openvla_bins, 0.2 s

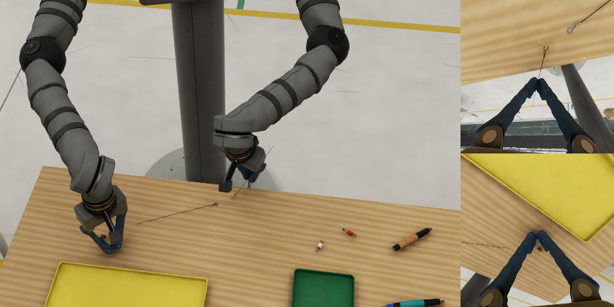R -264 201 1441, 0 64 77, -80 46 -38, 7. L 50 50 1566, 18 38 91, -84 -42 34, 0. Camera 1253, 0 -64 -77

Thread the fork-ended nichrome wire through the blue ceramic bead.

148 119 130 129 126 125 16 138 129 119 134 96 114 0
